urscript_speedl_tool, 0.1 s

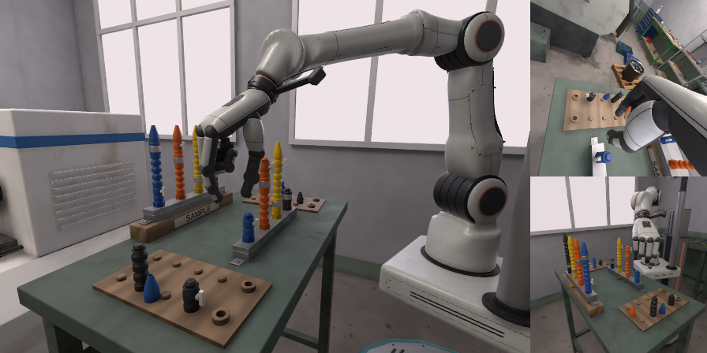R -62 124 475, 0 100 1, -85 1 -53, 20, tips 21 37 177, 22 96 178, 9 61 102, -14 57 89, -31 56 79. Base. Camera 1108, 0 20 98, 100 -1 0

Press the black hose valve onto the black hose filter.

speedl(in_tool([0.134, 0.173, 0.075, 0.03, -0.02, -0.09]), a=5)
rq_move(218)
set_thumb([0.000, 0.000, 0.000])
set_index([0.000, 0.000, 0.000])
set_middle([0.005, -0.018, 0.001])
set_ring([0.000, 0.000, 0.000])
set_little([0.000, 0.000, 0.000])
set_base([0.000, 0.000, 0.00])
